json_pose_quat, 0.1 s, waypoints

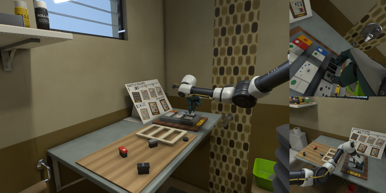R 382 -718 88, 0 0 -100, -29 -96 0, 36, tips 15 21 125, 24 72 125, 6 72 125, -10 41 63, -21 39 59. Base. Camera 367 400 393, 28 -94 -18, -96 -28 -4
{"arm": {"position": [0.382, -0.718, 0.088], "rotation": [0.001, 0.989, -0.147, -0.001], "gripper": 0.036, "thumb": [0.015, 0.021, 0.125], "index": [0.024, 0.072, 0.125], "middle": [0.006, 0.072, 0.125], "ring": [-0.010, 0.041, 0.063], "little": [-0.021, 0.039, 0.059]}, "base": [0.000, 0.000, 0.000]}

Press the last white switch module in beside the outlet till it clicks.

{"arm": {"position": [0.382, -0.718, 0.081], "rotation": [0.007, 0.989, -0.147, -0.003], "thumb": [0.015, 0.021, 0.124], "ring": [-0.010, 0.041, 0.064], "little": [-0.021, 0.039, 0.060]}}
